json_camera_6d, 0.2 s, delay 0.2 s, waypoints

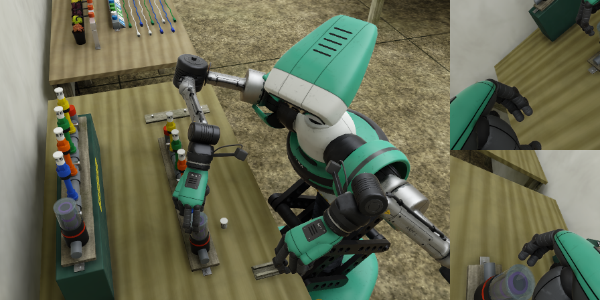R -69 176 1101, -1 78 63, -29 60 -74, 57, tips 9 9 123, 25 81 125, 7 81 125, -9 40 61, -22 39 55. L 149 229 881, 1 74 67, 97 -16 16, 35, tips 15 -22 124, 24 -72 125, 6 -72 125, -10 -40 66, -22 -39 59. Base. Camera 1001, -1 -75 -67
{"right": {"position": [-0.069, 0.176, 1.101], "rotation": [0.957, 0.188, -0.220, -0.290, 0.602, -0.744], "gripper": 0.057, "thumb": [0.009, 0.009, 0.123], "index": [0.025, 0.081, 0.125], "middle": [0.007, 0.081, 0.125], "ring": [-0.009, 0.040, 0.061], "little": [-0.022, 0.039, 0.055]}, "left": {"position": [0.149, 0.229, 0.881], "rotation": [-0.227, -0.649, 0.726, 0.974, -0.158, 0.163], "gripper": 0.035, "thumb": [0.015, -0.022, 0.124], "index": [0.024, -0.072, 0.125], "middle": [0.006, -0.072, 0.125], "ring": [-0.010, -0.040, 0.066], "little": [-0.022, -0.039, 0.059]}, "base": [0.000, 0.000, 0.000]}

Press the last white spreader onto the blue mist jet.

{"right": {"position": [-0.070, 0.152, 1.080], "rotation": [0.958, 0.184, -0.219, -0.286, 0.603, -0.745], "gripper": 0.058, "thumb": [0.015, 0.010, 0.124], "index": [0.024, 0.082, 0.125], "middle": [0.007, 0.082, 0.125], "ring": [-0.009, 0.039, 0.064], "little": [-0.022, 0.039, 0.057]}, "left": {"position": [0.149, 0.229, 0.881], "rotation": [-0.221, -0.648, 0.729, 0.975, -0.150, 0.162], "gripper": 0.036, "thumb": [0.015, -0.021, 0.124], "index": [0.024, -0.073, 0.125], "middle": [0.006, -0.072, 0.126], "ring": [-0.010, -0.040, 0.065], "little": [-0.021, -0.040, 0.058]}, "base": [0.000, 0.000, 0.000]}
